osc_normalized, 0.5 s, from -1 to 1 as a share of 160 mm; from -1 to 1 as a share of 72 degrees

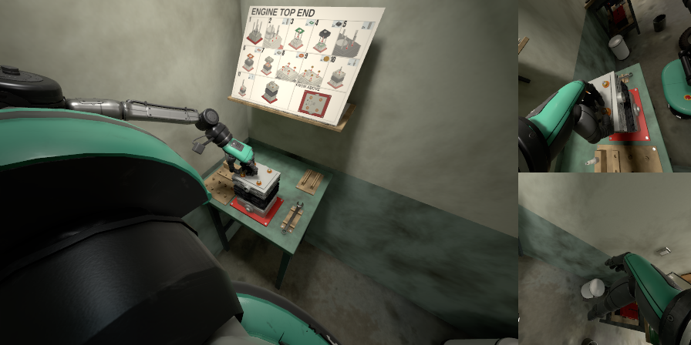R 377 -440 492, 0 0 -100, 100 0 0, 96, tips 15 -12 123, 21 106 124, 4 106 125, -13 107 122, -28 104 102. L 339 395 188, 0 0 -100, -49 87 0, 10, tips 17 -29 106, 17 -65 108, 7 -44 74, -10 -40 66, -22 -39 60. Base. Head 43 45. Camera 63 55 638, 51 48 -71, 68 -73 -1

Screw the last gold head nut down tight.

[0.000, 0.000, 0.000, 0.000, 0.000, 0.000, -1.00, 0.000, 0.000, 0.000, 0.000, 0.000, 0.000, 0.000, 0.000, 0.000, 0.000, 0.000, 0.000, 0.000, 0.000, 0.000, -0.002, -0.001, 0.002, 0.002, 0.000, 0.177, 0.96, 0.000, -0.031, 0.006, 0.008, 0.045, 0.001, 0.000, 0.000, 0.000, 0.000, 0.000, 0.000, 0.000, 0.000, 0.000, 0.000, 0.000, 0.000, 0.000, 0.000]
